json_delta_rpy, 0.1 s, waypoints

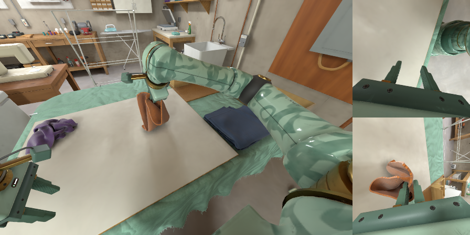R 593 -150 1044, 65 1 -76, 76 1 65, 13. L 389 194 951, -1 -13 -99, -100 0 1, 51. Base. Head -28 42. Camera 174 -39 1299, 66 -35 -67, -47 -88 0

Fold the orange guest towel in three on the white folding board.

{"right": {"position": {"x": -64.6, "y": 10.4, "z": -55.2}, "rotation": {"roll": 0.1, "pitch": 7.4, "yaw": 0.1}, "grip": 0.07}, "left": {"position": {"x": -0.1, "y": -0.4, "z": -0.3}, "rotation": {"roll": 0.2, "pitch": -0.6, "yaw": 0.0}}, "base": {"forward": 0.0, "left": -0.9, "turn_left": 0.0}, "head": {"pan": 0.1, "tilt": 0.0}}
